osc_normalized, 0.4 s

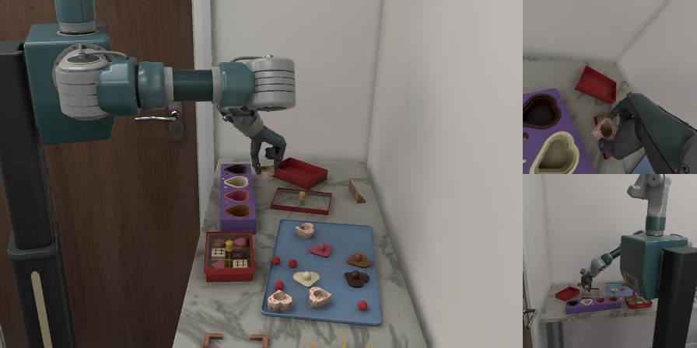R 499 132 91, 1 -2 -100, 95 31 0, 24, tips 15 20 124, 15 73 125, 6 45 64, -10 41 58, -22 41 52. Base. Camera 97 -1210 716, 25 87 -42, 96 -27 1

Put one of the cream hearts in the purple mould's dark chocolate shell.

[-0.232, 0.484, -0.013, 0.002, -0.004, 0.371, 0.82, 0.000, 0.000, 0.000, 0.000, 0.000, 0.000, 0.000, 0.000, 0.000, 0.000, 0.000, 0.000, 0.000, 0.000, 0.000, 0.000, 0.000, 0.000]
